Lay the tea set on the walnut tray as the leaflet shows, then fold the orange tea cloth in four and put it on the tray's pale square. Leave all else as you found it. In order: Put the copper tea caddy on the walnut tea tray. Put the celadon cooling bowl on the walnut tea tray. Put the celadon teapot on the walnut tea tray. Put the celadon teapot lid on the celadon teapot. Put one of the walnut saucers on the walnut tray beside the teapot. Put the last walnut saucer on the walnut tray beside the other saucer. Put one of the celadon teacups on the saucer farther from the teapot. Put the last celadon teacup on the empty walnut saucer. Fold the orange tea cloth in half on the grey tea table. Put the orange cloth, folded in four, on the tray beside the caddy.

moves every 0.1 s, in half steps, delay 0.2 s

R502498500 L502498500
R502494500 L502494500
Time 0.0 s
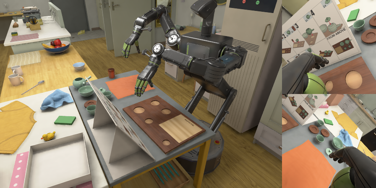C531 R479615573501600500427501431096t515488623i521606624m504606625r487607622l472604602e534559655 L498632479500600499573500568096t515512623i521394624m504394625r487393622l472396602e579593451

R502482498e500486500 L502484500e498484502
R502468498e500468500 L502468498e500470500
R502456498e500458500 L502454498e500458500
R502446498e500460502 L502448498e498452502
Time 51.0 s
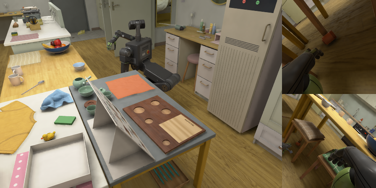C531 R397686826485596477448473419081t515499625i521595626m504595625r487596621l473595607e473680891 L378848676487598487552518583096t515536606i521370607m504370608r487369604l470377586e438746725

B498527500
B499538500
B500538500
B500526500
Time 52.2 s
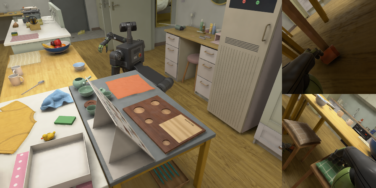C531 R375686802485596477448473419081t515499625i521595626m504595625r487596621l473595607e450680867 L355848652487598487552518583096t515536606i521370607m504370608r487369604l470377586e415746700

hold
hold
hold
hold
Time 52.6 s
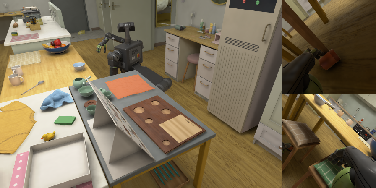C531 R372686801485596477448472420081t515499625i521595626m504595625r487596621l473595607e448680865 L352848650487598487552518583096t515536606i521370607m504370608r487369604l470377586e412746698

hold
hold
L504500499500498500500
L506502499502494499500
L508502500502492499500
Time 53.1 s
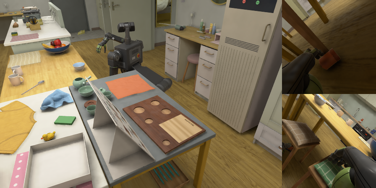C531 R372686800485596477448472419081t515499625i521595626m504595625r487596621l473595607e448680865 L353848649487598487552518583096t515536606i521370607m504370608r487369604l470377586e412746698

L508502500502494499500
L508502500502494499500
L506502499502494499500
L506502499502494499500
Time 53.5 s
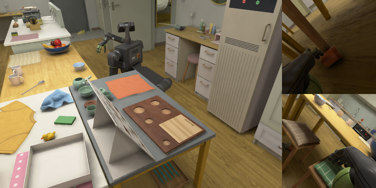C531 R372686800485596477448472419081t515499625i521595626m504595625r487596621l473595607e448680865 L354849649488599489548516586096t515536606i521370607m504370608r487369604l470377586e412746699

L509502498502494499500
L506500501502496499500
hold
hold
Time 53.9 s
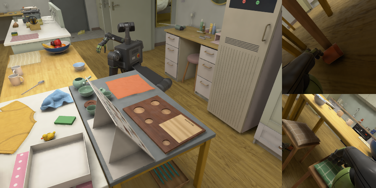C531 R372686800485596477448472419081t515499625i521595626m504595625r487596621l473595607e448680865 L356850649490599490544514589096t515536606i521370607m504370608r487369604l470377586e411746700

L498498500
B501501500
B505507500
B512518500
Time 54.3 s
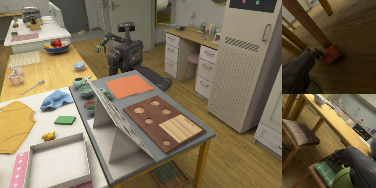C531 R372686800485596477448472419081t515499625i521595626m504595625r487596621l473595607e448680865 L356850649490599490544513589096t515536606i521370607m504370608r487369604l470377586e410746700

B518527500
B517526499
B510515499
hold
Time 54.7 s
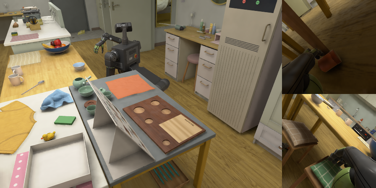C531 R363686796485596477448472419081t515499625i521595626m504595625r487596621l473595607e440680862 L347850646490599490544513589096t515536606i521370607m504370608r487369604l470377586e403746698

hold
hold
hold
hold
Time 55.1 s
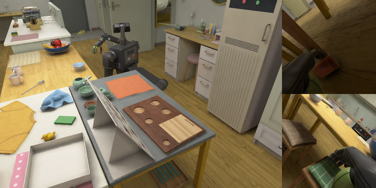C531 R361686796485596477447472420081t515499625i521595626m504595625r487596621l473595607e436680860 L344849645490599490544513589096t515536606i521370607m504370608r487369604l470377586e399746696

hold
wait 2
L500502502
L501504502502500499500
L501506502
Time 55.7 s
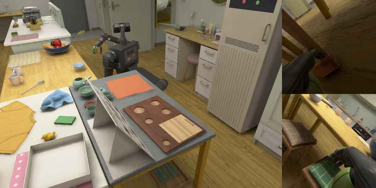C531 R361686796485596477447472420081t515499625i521595626m504595625r487596621l473595607e436680860 L344850645490599490544513589096t515536606i521370607m504370608r487369604l470377586e399746696

L500504502502500499500
L501504502502500499500
L501504502504500499500
L501506502
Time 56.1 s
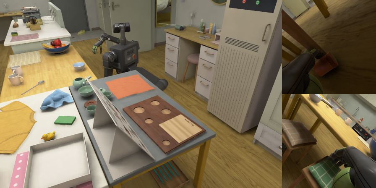C531 R361686796485596477447472420081t515499625i521595626m504595625r487596621l473595607e436680860 L344851645491599492545511589096t515536606i521370607m504370608r487369604l470377586e398745695

L500504502502500499500
hold
hold
hold
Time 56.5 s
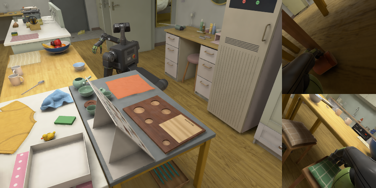C531 R361686796485596477447472420081t515499625i521595626m504595625r487596621l473595607e436680860 L345852646492599494545509589096t515536606i521370607m504369607r487369604l470377586e396745694

L505500505i500501501m500502502
L507500512
L507500514
L507500514m500504502
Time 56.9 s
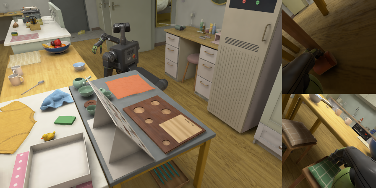C531 R361686796485596477447472420081t515499625i521595626m504595625r487596621l473595607e436680860 L345852646492599494545509589096t515536606i521369606m504368607r487369604l470377586e397745694

L507502514i500502501
L507502514
L507502514m501504502
L507502514
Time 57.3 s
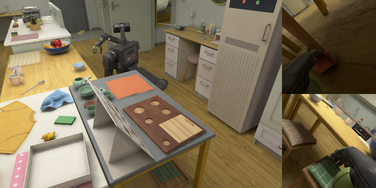C531 R361686796485596477447472420081t515499625i521595626m504595625r487596621l473595607e436680860 L346852649492599494545509589096t515536606i521370607m504368607r487369604l470377586e399746698

L507502514
L507504516m501504503
L507504516i500499500
L507504514
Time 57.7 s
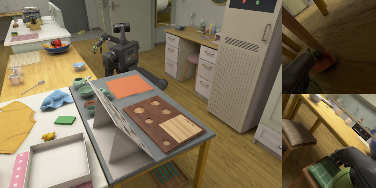C531 R361686796485596477447472420081t515499625i521595626m504595625r487596621l473595607e436680860 L347851652492599493544510589096t515536606i521371607m504369607r487369604l470377586e401746701

L507504514m501506504e512500501
L507504514e513502497
Le505500497
hold
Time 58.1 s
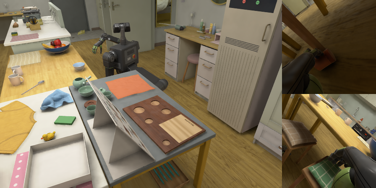C531 R361686796485596477447472420081t515499625i521595626m504595625r487596621l473595607e436680860 L349851654492599493544510589096t515536606i521370607m504368607r487369604l470377585e404746703

hold
Lm500505503
L500500500
L499490498
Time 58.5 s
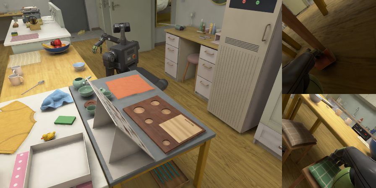C531 R361686796485596477447472420081t515499625i521595626m504595625r487596621l473595607e436680860 L349851655492599493544510589096t515536606i521370607m504369608r487369604l470377585e405746703

L496488493
L490494483m500500499e497500485
L487500476m500497498
L489504475m500496498
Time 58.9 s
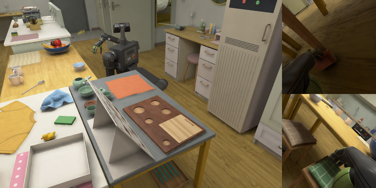C531 R361686796485596477447472420081t515499625i521595626m504595625r487596621l473595607e436680860 L349850655492600494544509589096t515536606i521370607m504374611r487369604l470377585e405746704

L491506479m500497498
L492510482502500499500
L495510486
L497506495502500499500
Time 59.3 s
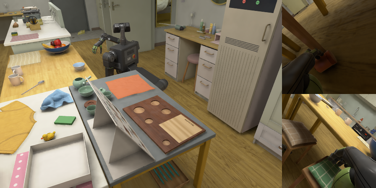C531 R361686796485596477447472420081t515499625i521595626m504595625r487596621l473595607e436680860 L346851650492600495545508589096t515536606i521370607m504370608r487369604l470376585e401746697

Li500501500
Lm500502502
Li500502501
L503502503m500503503
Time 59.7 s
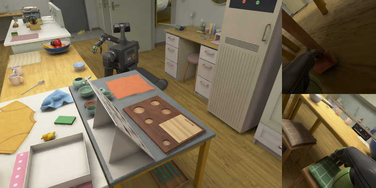C531 R361686796485596477447472420081t515499625i521595626m504595625r487596621l473595607e436680860 L346852648493600495545508589096t515536606i521369606m504368606r487369604l470376585e399746696

L504502507i500502501
L505502512
L507502514i500502501m499504503
L508502516
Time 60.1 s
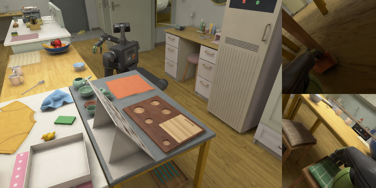C531 R361686796485596477447472420081t515499625i521595626m504595625r487596621l473595607e436680860 L346851648493600495545508589096t515536606i521370606m504368607r487369604l470376585e400746696

L510502517
L510502517i500500501m500504502
L508502516i500499500m500505502
L509504514
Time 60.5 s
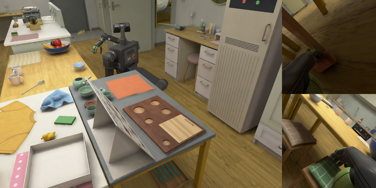C531 R361686796485596477447472420081t515499625i521595626m504595625r487596621l473595607e436680860 L347851651493600495545508589096t515536606i521371607m504368608r487369604l470376585e402746699

L507504512m500505503
L505506512e507500496
L504506507e507500489
L503504505e506500491
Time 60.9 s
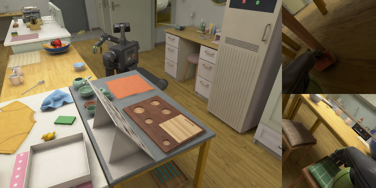C531 R361686796485596477447472420081t515499625i521595626m504595625r487596621l473595607e436680860 L348851654493600495545508589096t515536606i521370607m503369608r487369604l470376585e404746702

L503502503m501504503e505500495
L503500503e507500497
L501496502e509500498
L500494502e511500498
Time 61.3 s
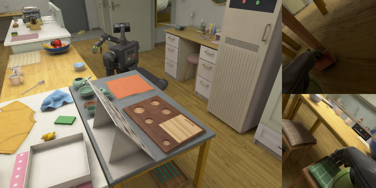C531 R361686796485596477447472420081t515499625i521595626m504595625r487596621l473595607e436680860 L349851655493600495544508589096t515536606i521370607m503370609r487369604l470376585e406747701

L500490500e513500499
L500490500m500499499
Lm500497498
hold
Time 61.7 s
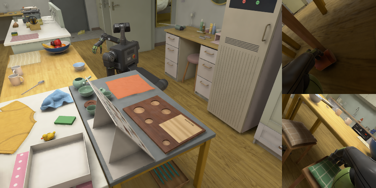C531 R361686796485596477447472420081t515499625i521595626m504595625r487596621l473595607e436680860 L349849655493600496544507589096t515536606i521370607m504373611r487369604l470376585e409747701

hold
Lm500499499
hold
hold
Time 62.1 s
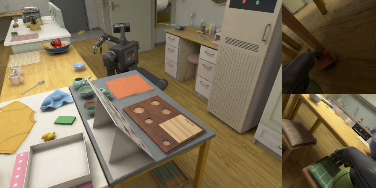C531 R361686796485596477447472420081t515499625i521595626m504595625r487596621l473595607e436680860 L349849655493600496545506589096t515536606i521370607m504370609r487369604l470376585e409747701

L496494493
L492490484e502500484
L489492477e500500475
L489496475e492498473
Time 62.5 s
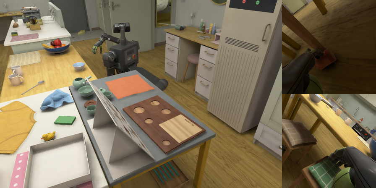C531 R361686796485596477447472420081t515499625i521595626m504595625r487596621l473595607e436680860 L349848655493600496545506589096t515536606i521370607m504370608r487369604l470376585e409747701

L489502475
L489504477502502500500
L492508484504502499500
L495512488
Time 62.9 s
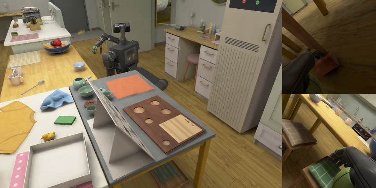C531 R361686796485596477447472420081t515499625i521595626m504595625r487596621l473595607e436680860 L346848649493600496545507589096t515536606i521370607m504370608r487369604l470376585e407746695

L497512495502500499500
L500512502502500499500
L503512507502500499500
L505512512
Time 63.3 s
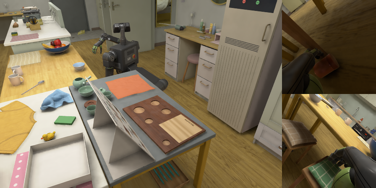C531 R361686796485596477447472420081t515499625i521595626m504595625r487596621l473595607e436680860 L345851647494600499545504589096t515536606i521370607m504370608r487369604l470376585e403746692

L505504512
L507498514
L509496514
L510494517m500502502
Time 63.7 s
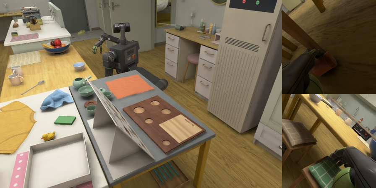C531 R361686796485596477447472420081t515499625i521595626m504595625r487596621l473595607e436680860 L346852649494600499546503589096t515536606i521369606m504368607r487369604l470376585e401745691

L510494519
L511494521i500501501m499503502
L511494523i500501500
L511496523
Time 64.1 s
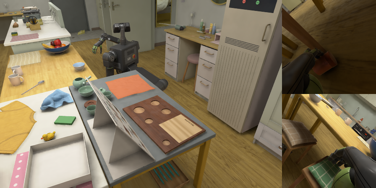C531 R361686796485596477447472420081t515499625i521595626m504595625r487596621l473595607e436680860 L347851652495600499546503589096t515536606i521370607m504368608r487369604l470376585e406746695

L509498523e519500507
L509498521e518500500
L508500516m501502501e515500499
L505500514e509500498
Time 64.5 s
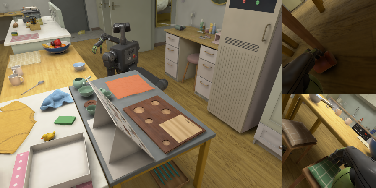C531 R361686796485596477447472420081t515499625i521595626m504595625r487596621l473595607e436680860 L350850657494600499545503589096t515536606i521371607m503369608r487369604l470376585e411746698

Le506500493
L501500504m501502502
L500498502e505500489
L500496502m501502502e507498487
